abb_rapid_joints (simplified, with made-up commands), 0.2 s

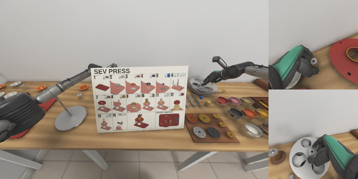R joints 112 61 -122 65 89 -35 57, 666 -495 70, 24 29 -93, 77 -64 0, 24, tips 15 20 124, 15 75 126, 6 44 74, -10 40 66, -21 39 60. L joints 79 30 -72 60 69 -48 35, 714 136 23, 0 -33 -94, -100 1 0, 26, tips 15 -18 124, 15 -75 125, 6 -44 74, -10 -40 66, -21 -39 60. Torso joints 235. Base. Head 0 32. Camera 149 0 436, 77 0 -64, 0 -100 0
T_ROB_R: MoveAbsJ [112.4,61.4,-122.0,65.1,89.0,-35.3,56.6], v10, fine, tool0;
T_ROB_R: g_MoveTo 24.4;
T_ROB_R: Set_thumb [15.1,19.7,124.4];
T_ROB_R: Set_index [14.9,74.5,125.7];
T_ROB_R: Set_middle [6.2,43.6,74.4];
T_ROB_R: Set_ring [-10.0,40.4,66.3];
T_ROB_R: Set_little [-21.5,38.9,59.7];
T_ROB_L: MoveAbsJ [79.2,29.9,-71.8,59.7,69.2,-48.0,34.6], v10, fine, tool0;
T_ROB_L: g_MoveTo 26.0;
T_ROB_L: Set_thumb [15.1,-18.4,124.2];
T_ROB_L: Set_index [15.4,-75.0,125.1];
T_ROB_L: Set_middle [6.0,-43.7,73.9];
T_ROB_L: Set_ring [-10.0,-40.1,65.9];
T_ROB_L: Set_little [-21.4,-39.4,59.6];
Set_torso [234.9];
Set_base [0.0,0.0,0.0];
Set_head [0.0,32.1];

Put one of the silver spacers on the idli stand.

T_ROB_R: MoveAbsJ [112.3,61.6,-122.0,65.3,88.8,-35.2,56.8], v10, fine, tool0;
T_ROB_R: g_MoveTo 8.9;
T_ROB_R: Set_thumb [15.0,28.6,124.4];
T_ROB_R: Set_index [14.9,65.6,125.3];
T_ROB_R: Set_middle [6.2,43.8,74.5];
T_ROB_R: Set_ring [-10.1,40.7,66.2];
T_ROB_R: Set_little [-21.1,39.7,59.2];
T_ROB_L: MoveAbsJ [79.1,30.0,-71.5,59.5,70.2,-48.1,32.8], v10, fine, tool0;
T_ROB_L: g_MoveTo 10.5;
T_ROB_L: Set_thumb [15.1,-30.3,124.2];
T_ROB_L: Set_index [15.4,-64.3,125.1];
T_ROB_L: Set_middle [5.9,-43.6,73.6];
T_ROB_L: Set_ring [-10.0,-40.1,65.3];
T_ROB_L: Set_little [-21.2,-39.4,59.7];
